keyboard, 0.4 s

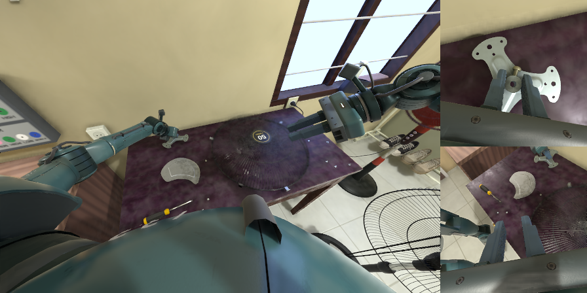R 190 263 282, -75 64 15, 20 0 98, 24. L -258 579 593, 10 82 56, 98 0 -18, 23. Base. Head 11 49. Camera 1395, 0 75 66, 100 0 0

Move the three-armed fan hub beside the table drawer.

L> a15 r4 s80 e4 x10
